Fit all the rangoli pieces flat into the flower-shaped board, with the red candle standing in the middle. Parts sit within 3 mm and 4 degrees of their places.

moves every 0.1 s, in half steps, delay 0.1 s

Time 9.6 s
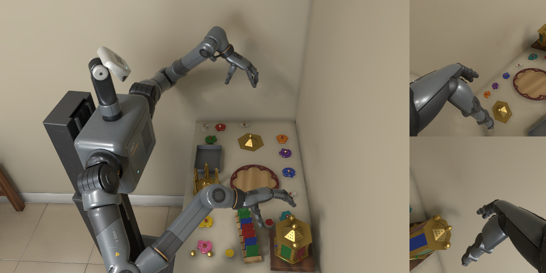C542 R533756423540590482590466529096t517487622i529606623m506607625r482607621e424745373 L524717573499600500402499521096t517513622i529394623m506393625r482393621e440729607

R409600472540542553500e450512496
R418578481529536545500e460508498
R429560487522530538500e468504499
R445542489516524529500e476502498
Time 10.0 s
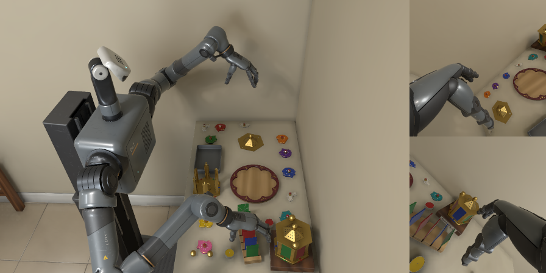C542 R515772420507600497600493500096t517487622i529606623m506607625r482607621e414747373 L524717573499600500402499521096t517513622i529394623m506393625r482393621e440728607

R462528494509516520500e484502499
R478514497504508511500e492500499
hold
R498502500
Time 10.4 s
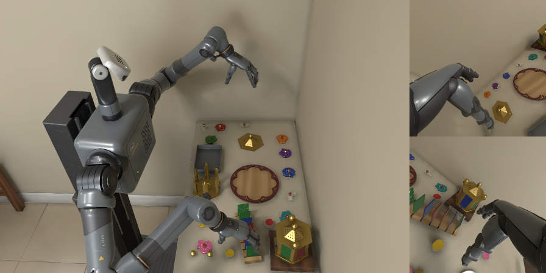C542 R511775419500600500600500494096t517487622i529606623m506607625r482607621e412747372 L524717573499600500402499521096t517513622i529394623m506393625r482393621e440729607

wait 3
Rr500498500
Rr502475501
Rr505446485
Rr504442459
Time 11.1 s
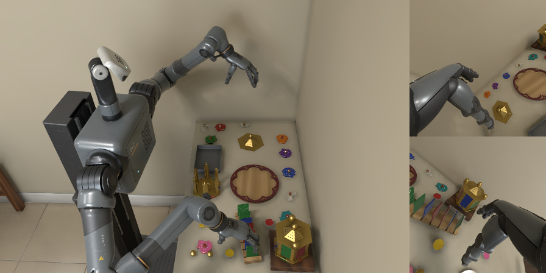C542 R511775420500600500600500494096t517487622i529606623m506607625r485577620e412747372 L524717573499600500402499521096t517513622i529394623m506393625r482393621e440729607

Rr502463447
Rr500487467
hold
Rr500500495
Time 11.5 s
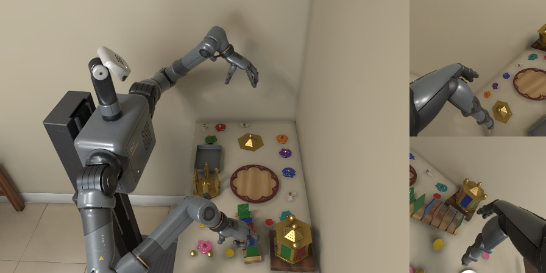C542 R511775420500600500600500494096t517487622i529606623m506607625r487539571e412747372 L524717573499600500402499521096t517513622i529394623m506393625r482393621e440729607

R502494500t500503501i500497501m500497500r500501496
R507472507t500508502i499492501m500491500
R517452519500498500500t500512502i499489501m500488500
R542448541500494500500t500510501i499488500m500488500
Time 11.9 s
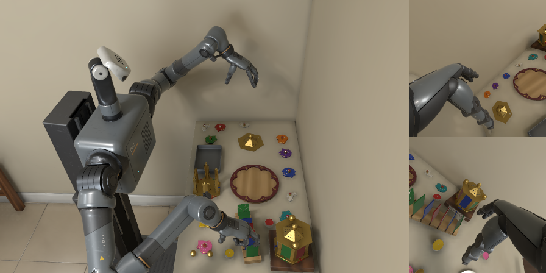C542 R512771421500600500600500494091t517493623i528599625m506601625r487540567e416747373 L524717573499600501402499521096t517513622i529394623m506393625r482393621e440729607

R565458561500492500500t500511500i499489500m500488500
R581476576500490500500t500509500i499489500m500488500
R586496582502490500500t500510500i499488500m500488500
R586508584502490500500t500510500i499489500m500488500
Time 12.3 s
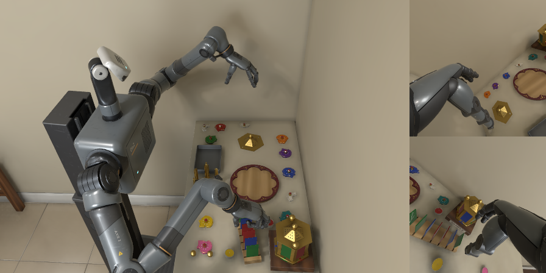C542 R529764437500600500600500502059t517507624i527583625m506583625r487540567e438747381 L525717573499600501402499521096t517513622i529394623m506393625r482393621e440729607

R584514582500488500500t500509500i499488500m500488500
R585524580500488498500t500509500i499489500m500488500
R583534578500490498500t500509500i499494500m500495500
R579550575500490498500t500510500i500496500m500496500
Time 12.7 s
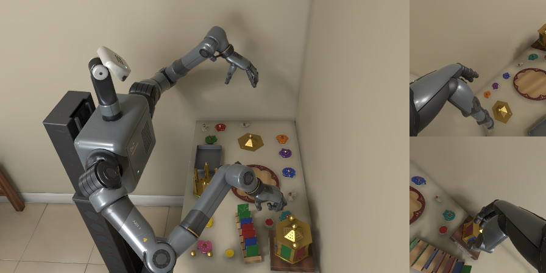C542 R545768452499600500600501509036t517517624i526570625m506570625r487540567e456745396 L524717573499600501402499521096t517513622i529394623m506393625r482393621e440729607

R572564570500490498500t500504499i500496499m500496499r500500499
R563580561502492498500t501514496i499491498m500491497r500500497
R551592547503494496500t500504499i500499500m500499500r500500499
R535604532501496496500t500511498i500497499m500497499r500500499e511510548
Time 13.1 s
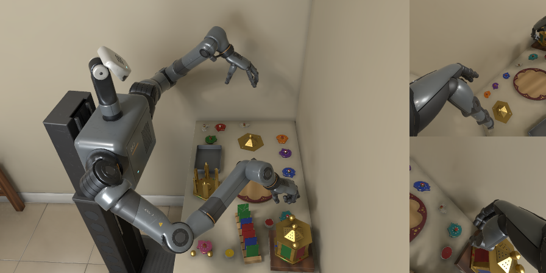C542 R561785468499600500599501516016t518530622i525563624m506563623r487540565e464745410 L524717573499600501402499521096t517513622i529394623m506393625r482393621e440729607

R523604520500496498500t499496502i500505501m500504502r500500502
R511590508m500503501
R504570503t500496501i500502501m500502501
R500538498t500499500i500499500m500499500
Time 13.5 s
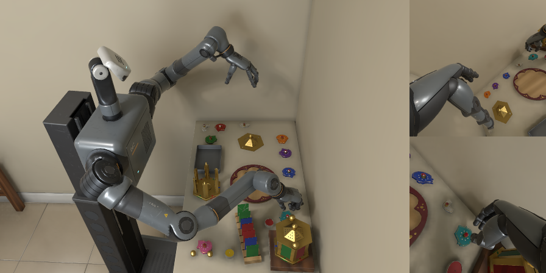C542 R564802471499600499598501518022t517528624i525567625m506567624r487540567e464747418 L525717573499600501402499521096t517513622i529394623m506393625r482393621e440729607

R498512498m500499500
R498502498
hold
hold
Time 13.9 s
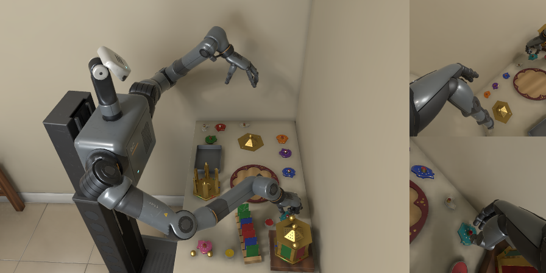C542 R564805471500600500598500518021t517528623i525566625m506566624r487540567e464748418 L524717573499600500402499521096t517513622i529394623m506393625r482393621e440729607

R500516502
R499528506
R499530504
R500526502
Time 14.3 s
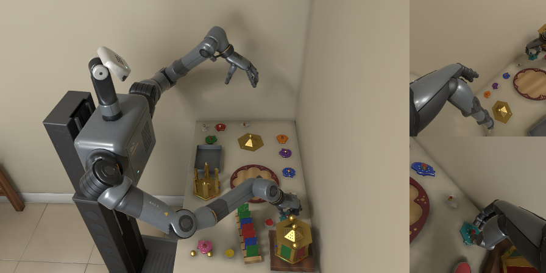C542 R564810471500600500598500518021t517528623i525566625m506566624r487540567e464748421 L524717573499600500402499521096t517513622i529394623m506393625r482393621e440729607

R500520500
R500512500
hold
hold
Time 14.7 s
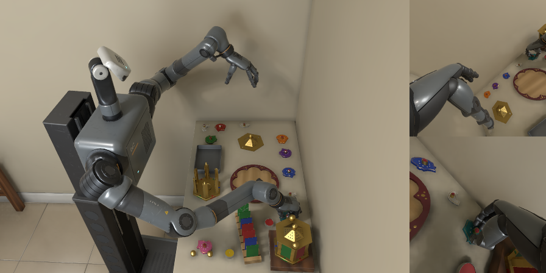C542 R564813472500600500598500518021t517528623i525566625m506566624r487540567e464749422 L524717573499600500402499521096t517513622i529394623m506393625r482393621e440729607

hold
R500502500
R500504500
hold
R498502500
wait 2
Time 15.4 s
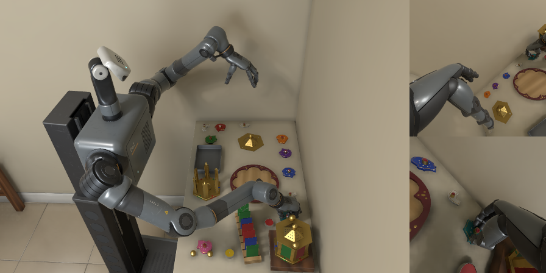C542 R564813472500600500598500518021t517528623i525566625m506566624r487540567e463749422 L524717573499600500402499521096t517513622i529394623m506393625r482393621e440729607

Rt500501500i500498500m500498500
Rt501504499m500497499r500500499
Rt502515496i499492498m500493497r500500497
Rt503525491i499488496m500489495
Rt502518494i499491497m500492497r500500497
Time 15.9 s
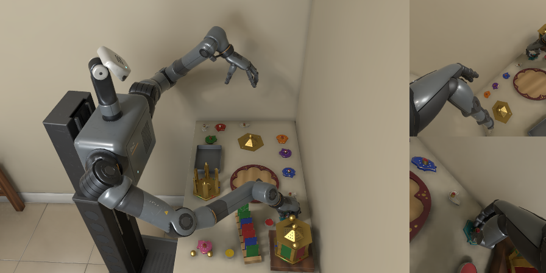C542 R564814472500600500598500518006t518538621i525559623m506561623r487540564e463749422 L524717573499600500402499521096t517513622i529394623m506393625r482393621e440729607

Rt501517493i499492497m500489496r500500497
Rr500500497
Rt500512496i500494499m500491497r500500497
Rt500510497i500495499r500500497
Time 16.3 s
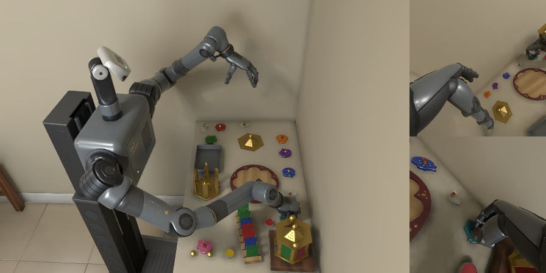C542 R564814472500600500598500518005t518539621i525559623m506561623r487540561e463749422 L524717573499600500402499521096t517513622i529394623m506393625r482393621e440729607

hold
Rr500501498
R500498500
R500474502502500498500t501512495r500501498
R495448507506494499500
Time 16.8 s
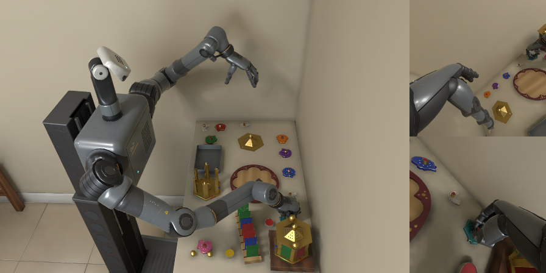C542 R564813472500600500598500518005t518538622i525558623m506560623r487541558e463749421 L524717573499600500402499521096t517513622i529394623m506393625r482393621e440729607

R480438535506478501500t501515495i500494498m500490496r500501499
R463444567506460501500e507486479
R451460592506446501500
R445482603506438503500t501517493i499492498m500488495r500501500
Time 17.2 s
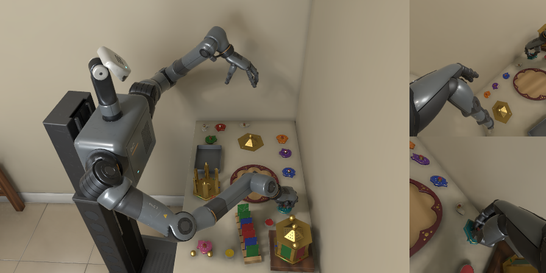C542 R558801482500600505593499538005t518538622i525558623m506561624r486542557e464747417 L524717573499600501402499521096t517513622i529394623m506393625r482393621e440729607

R447498603503438505500t501519492i499491497m500486494
R451510596506444503500t501521490i499490496
R465526565504460503500m500486493
R481538533502478502500t502520491
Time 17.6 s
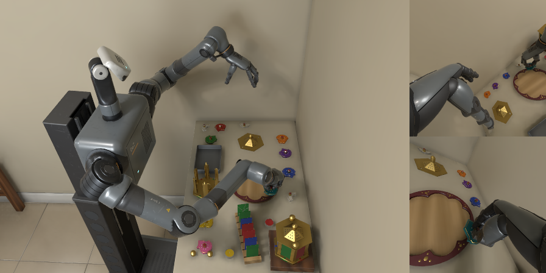C542 R547801503495600507569498573004t518539622i524557623m506561624r486543557e467744423 L524717573499600500402499521096t517513622i529394623m506393625r482393621e440729607

R492526513i499492497m500485493
Rt501514495i500495499m500488495
R500500500t500512495i500496499m500489495
hold
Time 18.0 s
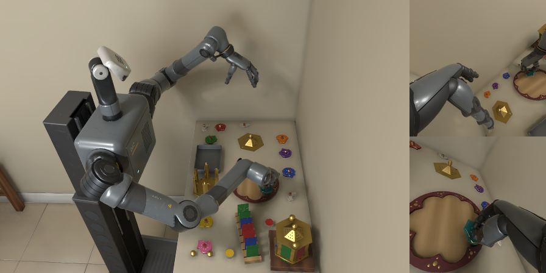C542 R546806505494600507564499577004t518538622i524558624m506561624r486543557e467745425 L524717573499600501402499521096t517513622i529394623m506393625r482393621e440729607

R500500500502500498500
R500506498505498497500
R499512496505498493500t501514495i500495498
R499514496
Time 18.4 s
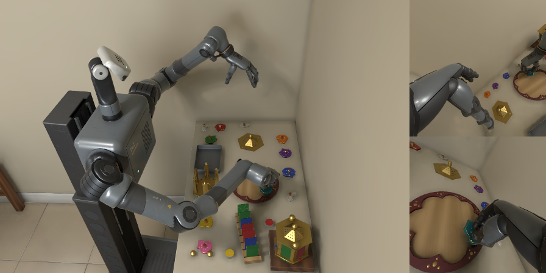C542 R546807505497600509563495577005t517538622i524557624m506560624r486543557e466746424 L524717573499600500402499521096t517513622i529394623m506393625r482393621e440729607

R498512498502500498500t501515494m500488494
R500508500t501516494
R500506500
R500506500
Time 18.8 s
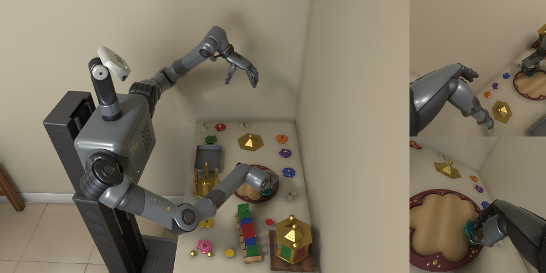C542 R546809505498599510563494577004t517538622i524557624m506560624r486543557e465747424 L524717573499600500402499521096t517513622i529394623m506393625r482393621e440729607

hold
R500502500
R500502500498500500500t501517493i500494498m500487494
R498504502495500495500t501518493
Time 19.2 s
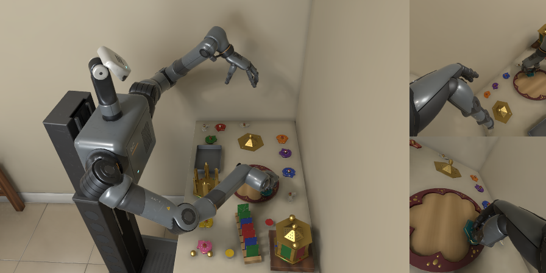C542 R546810505498599510563494577004t517538622i524557624m506560624r486543557e465747425 L524717573499600500402499521096t517513622i529394623m506393625r482393621e440729607

R498504502491500493500m500486493
R498504502491500493500t501519492i500493497
R498502502491500493500
hold
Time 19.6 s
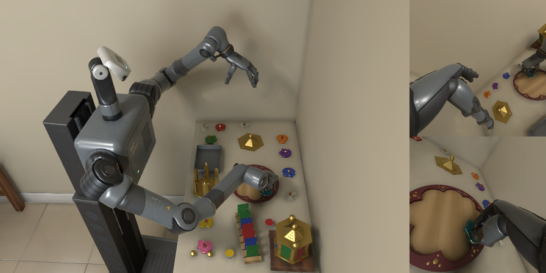C542 R546811505503600503563496578004t517538622i524557623m506560624r486543557e465748425 L524717573499600500402499521096t517513622i529394623m506393625r482393621e440729607

Rt501520492
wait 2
R500500500
hold
R500504500m500485492
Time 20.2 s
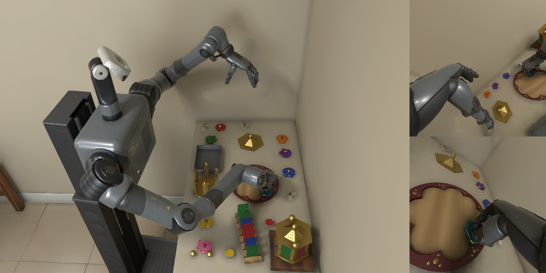C542 R546811505504600502563496578004t517539622i524557623m506560624r486543557e465748425 L524717573499600500402499521096t517513622i529394623m506393625r482393621e440729607

R500506500t501515494i500495498m500488494
Rt500505498i500498499m500496498
Rt500499500i500501500m500501500
Rt500499500i500501500m500501500
Rt500498500i500502500m500502500
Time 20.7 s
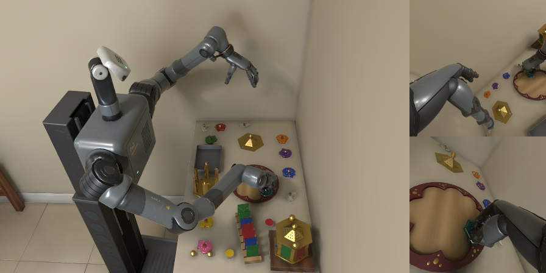C542 R546811505504600502563496578009t518536622i525560623m506563624r486543557e465748425 L524717573499600500402499521096t517513622i529394623m506393625r482393621e440729607

Rt500498500i500502500m500502500
Rt500497500i500503500m500503500
Rm500502500
Rt500496501i500501500m500501500
R500494498m500499500
R500484498t500496501
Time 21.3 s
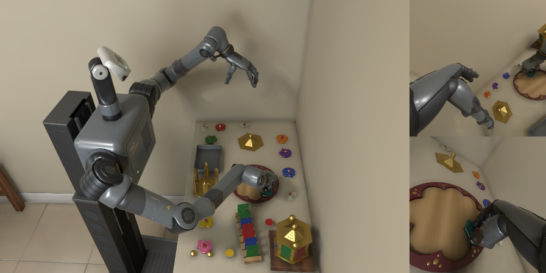C542 R546811505504600502563496578014t518534622i525562623m506565624r486543557e465748425 L524717573499600500402499521096t517513622i529394623m506393625r482393621e440729607

R500460500t500497500r500499502
R492440499t499497501i500502501m500501500r500498506
R466432483500498502500i500503501r500497507e498490445
R437434466498494502500t500498501r500499506
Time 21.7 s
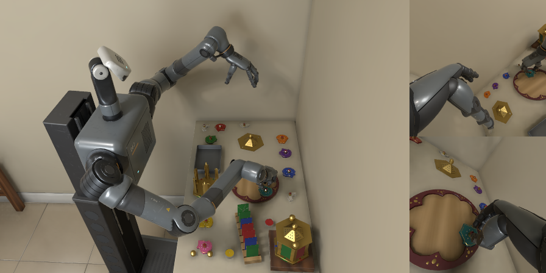C542 R543800504503600502563496578018t517530623i525564624m506565624r487541562e465746418 L525717573499600500402499521096t517513622i529394623m506393625r482393621e440729607

R412454452498492502500r500500504
R398474443500490502500t500499500i500501500
R392490441499490504500r500500502
R392498443497490504500
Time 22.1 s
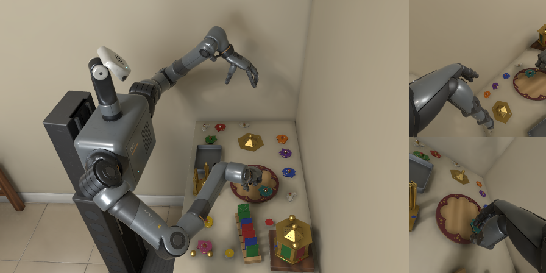C542 R519793491503600502557497582021t517528624i525565624m506565624r487541566e455749399 L524717573499600500402499521096t517513622i529394623m506393625r482393621e440729607

R390500442497490504500
R390502442497490504500
R390508442499488504500
R392514443499488504500
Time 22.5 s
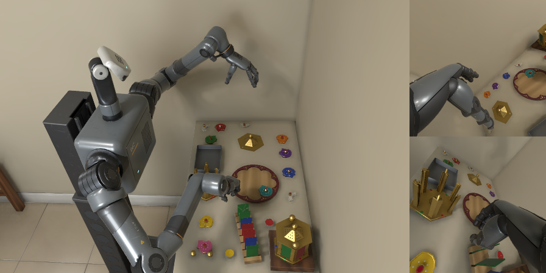C542 R499793480501600501551498586021t517528624i525565624m506565624r487541567e438749383 L524717573499600500402499521096t517513622i529394623m506393625r482393621e440729607

R401530446497490504500
R414546454497492504500
R444556471
R472554487
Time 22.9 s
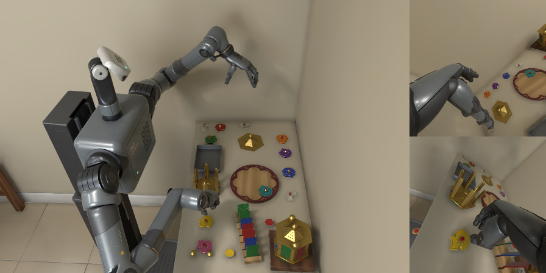C542 R480803470500600500546500589021t517528624i525565624m506565624r487541567e422747374 L524717573499600500402499521096t517513622i529394623m506393625r482393621e440729607

R490534496500498500500
hold
hold
R500500498
hold
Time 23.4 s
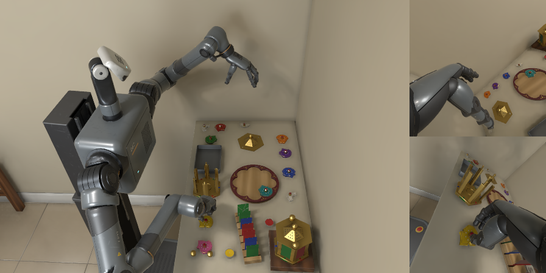C542 R480806470500600500546500589021t517528624i525565624m506565624r487541567e420747374 L524717573499600500402499521096t517513622i529394623m506393625r482393621e440729607

hold
R504516499
R504532499
R502534498
R502526500t500502500i500499500m500498500
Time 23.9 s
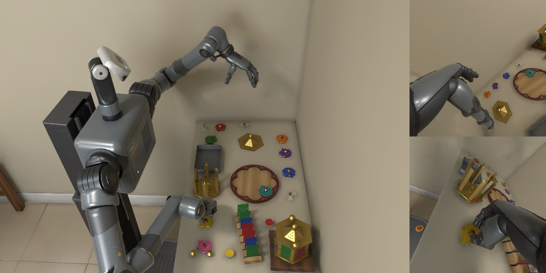C542 R480810469500600500546500589021t517528624i525565624m506565624r487541567e420749375 L524717573499600500402499521096t517513622i529394623m506393625r482393621e440729607

R500518500t500506499i500498500r500500499
R500512500t500501500i500499500r500499500
R500506500t500505499i500498500m500498500r500500499
Rt500498500i500500501m500500501r500500501
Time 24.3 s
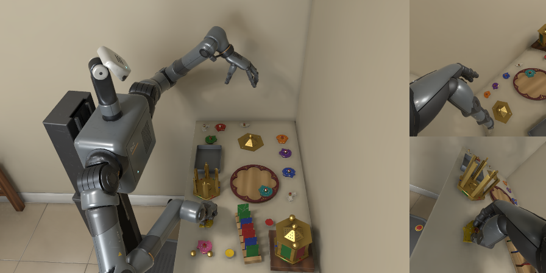C542 R481813470500600500546500589016t517531623i525564624m506564624r487540566e420750376 L524717573499600500402499521096t517513622i529394623m506393625r482393621e440728607

Rt500500501i500498500m500498500
Rt500503501i500495500m500495500
R498506498i500495500
Rt500505500i500495500m500495500
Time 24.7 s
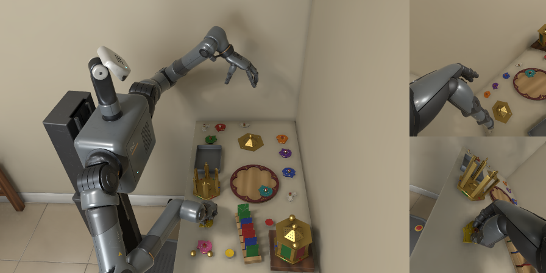C542 R480813470500600500546500589011t517532624i525560625m506559625r487540567e420750376 L524717573499600500402499521096t517513622i529394623m506393625r482393621e440729607

Rt500507500i500499500m500495500
Rm500499500
Rt500509499i500500499m500500499
Rt501514495i499492498m500494497r500500498
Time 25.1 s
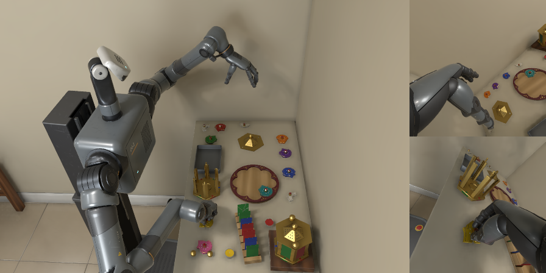C542 R480813470500600500546500589008t516535625i525560625m506558625r487540567e420750376 L524717573500600500402499521096t517513622i529394623m506393625r482393621e440729607

Rt503523491i499487496m500488495r500500497
Rt504530486i499482493m500484492r500500497
Rm500486493r500500497
Rr500500497
Rr500500497
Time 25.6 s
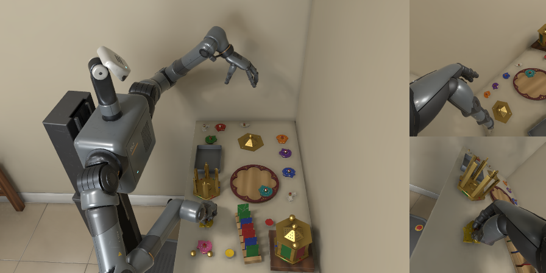C542 R480813470500600500546500589005t516536624i524558625m506556624r487540562e420750376 L524717573499600500402499521096t517513622i529394623m506393625r482393621e440729607

Rr500500497
hold
R500502498r500501497
R502476500
R511448506502502498500
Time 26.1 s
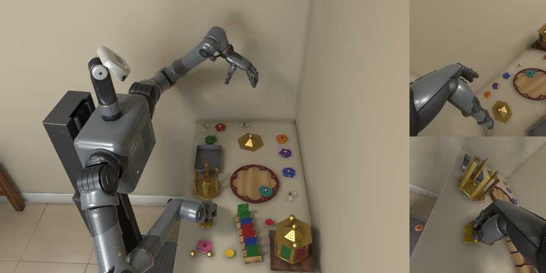C542 R481811470500600500546500589005t516536624i524558625m506556625r487541558e420749375 L524717573499600500402499521096t517513622i529394623m506393625r482393621e440729607

R542436527505506497500i499484494r500501498
R573440550504512499500
R595460564504516499500
R606480571502516498500
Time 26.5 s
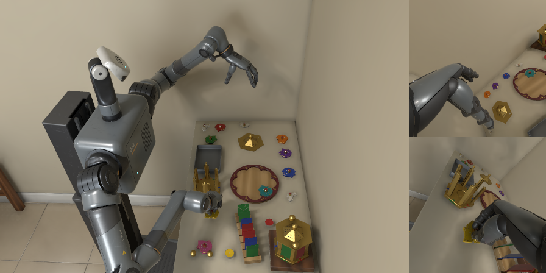C542 R494800479502600503553497585005t516536624i525558625m506556625r486542556e432752382 L524717573500600501402499521096t517513622i529394623m506393625r482393621e440728607

R610494572503516496500
R610498572505518497500
R608498572505518497500
R608498572503518494500
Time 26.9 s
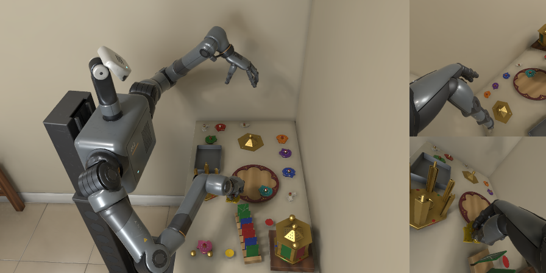C542 R518799494503600505563494578005t516536624i525558625m506556625r486542556e449755401 L524717573499600501402499521096t517513622i529394623m506393625r482393621e440728607

R608500572503518494500
R608502572503518494500
R607504569503516494500
R597510564503516496500
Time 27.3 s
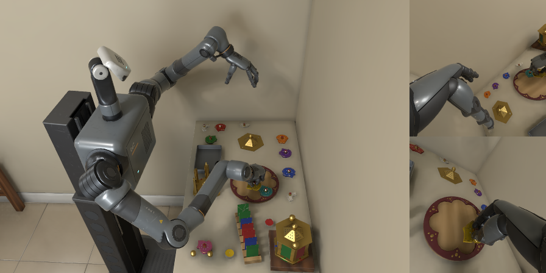C542 R542799510506600506572492569005t516536624i525558625m506556625r486542556e461752424 L524717573499600501402499521096t517513622i529394623m506393625r482393621e440728607

R570526545503512496500
R541540525e516476553
R517530507501504496500e509486520
R506510499500502498500e503496505
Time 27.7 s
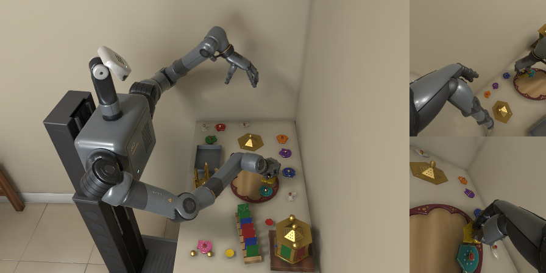C542 R552805517507600506575491565005t516536624i525558625m506556625r486542556e466746437 L524717574499600500402499521096t517513622i529394623m506393625r482393621e440728607

hold
hold
R500508498503498494500
R498514498505496493500
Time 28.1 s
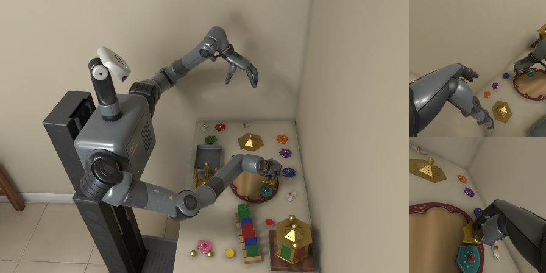C542 R552805517508599507575490565005t516536624i525558625m506556625r486542556e466747437 L524717573499600500402499521096t517513622i529394623m506393625r482393621e440729607

R498516498
R500514498502498498500e503496496
R500510500e507492495
R500506500e507492495
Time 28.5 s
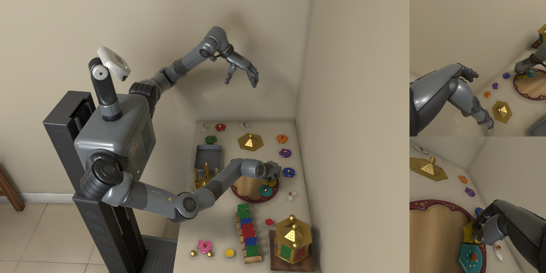C542 R552808517511599509574486566005t516536624i525558625m506556625r486542556e466747436 L524717573499600501402499521096t517513622i529394623m506393625r482393621e440729607

R500506500
R500504498t506529487i499483493r500501500
R498502498500502500500
R496502497
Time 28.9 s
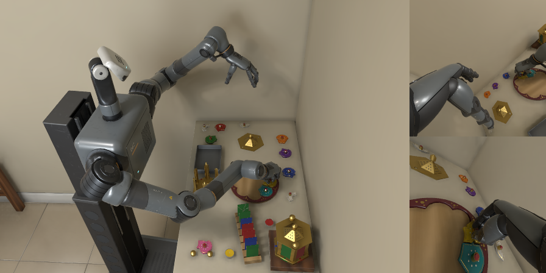C542 R552810517511599509574486566004t517536624i525558625m506556625r486543556e466746435 L524717573499600500402499521096t517513622i529394623m506393625r482393621e440729607

R498504500497500504500
R502504500493500509500e516476515
R504504503490500511500
R506504503493502509500e515472521
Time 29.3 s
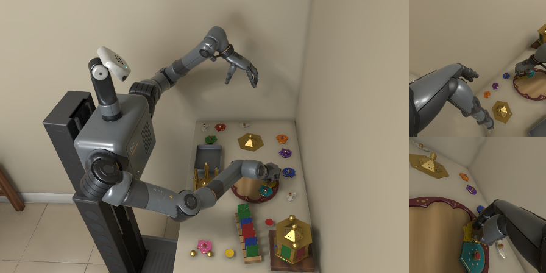C542 R552810516507600506575491566004t517536624i525558625m506556625r486543556e468743438 L524717573499600501402499521096t517513622i529394623m506393625r482393621e440728607

R502500502495502505500
R500500500
R500500500
hold
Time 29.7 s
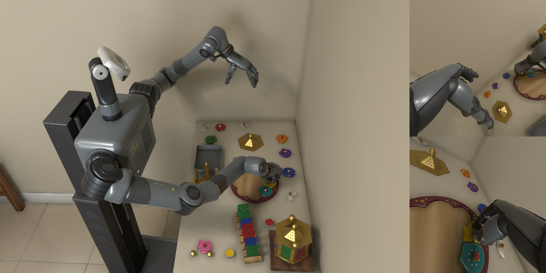C542 R552811517503600502576496565004t517536624i525558625m506555624r486543556e469741440 L524717573499600500402499521096t517513622i529394623m506393625r482393621e440729607

hold
Rt503529487 Lr500502500
Lr502520501
Lr504551488
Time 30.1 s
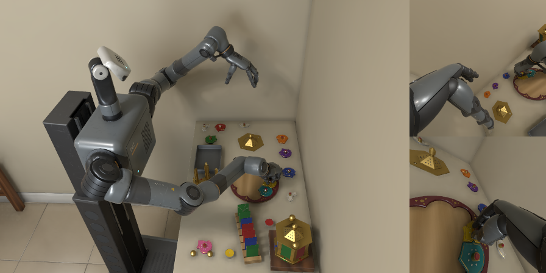C542 R552811517503600503576496565004t517536624i525558625m506556625r486543556e469741440 L524717573499600500402499521096t517513622i529394623m506393625r483407622e440729607

Lr505561459
Lr503541450
hold
hold
